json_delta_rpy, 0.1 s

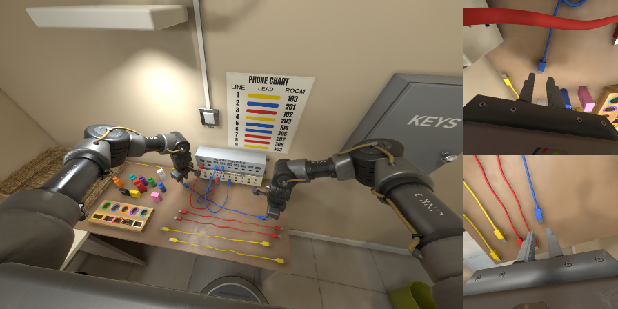R 453 -128 868, 0 -1 -100, 99 -14 0, 22. L 589 332 870, 10 20 -98, -90 44 0, 24. Base. Camera 130 10 1572, 69 9 -72, 12 -99 0

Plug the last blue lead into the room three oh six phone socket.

{"right": {"position": {"x": 0.0, "y": 0.1, "z": -3.1}}, "left": {"position": {"x": -0.4, "y": 0.1, "z": -3.0}}}
